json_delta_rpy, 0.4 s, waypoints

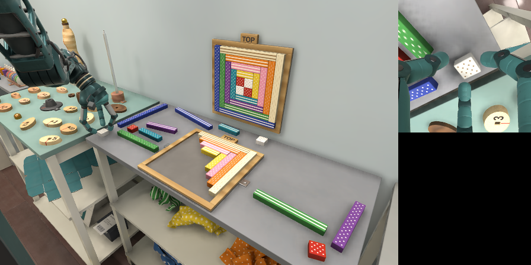R 172 435 40, 1 -1 -100, -82 57 -1, 45, tips 0 -31 153, 27 16 153, -27 15 153. Base. Camera 215 -421 472, 31 80 -52, 93 -38 -3

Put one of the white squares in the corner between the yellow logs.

{"arm": {"position": {"x": -5.6, "y": 7.1, "z": -7.6}, "rotation": {"roll": 0.5, "pitch": 0.4, "yaw": 1.2}, "thumb": {"thumb_x": 0.0, "thumb_y": 0.2, "thumb_z": -0.1}, "index": {"index_x": 0.2, "index_y": -0.1, "index_z": -0.1}, "middle": {"middle_x": 0.1, "middle_y": 0.4, "middle_z": -0.1}}, "base": {"forward": 0.1, "left": 0.0, "turn_left": 0.0}}
